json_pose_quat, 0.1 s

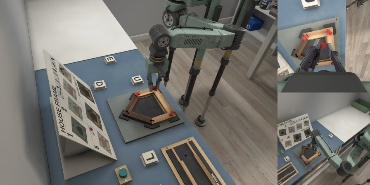R 524 335 98, 0 -1 -100, -97 23 0, 21. Base. Camera 895 918 755, -32 -62 -72, -91 42 4
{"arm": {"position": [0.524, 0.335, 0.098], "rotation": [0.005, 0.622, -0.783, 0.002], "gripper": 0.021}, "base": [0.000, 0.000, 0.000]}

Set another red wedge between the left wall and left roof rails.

{"arm": {"position": [0.549, 0.382, 0.098], "rotation": [-0.001, 0.594, -0.804, 0.002], "gripper": 0.000}}
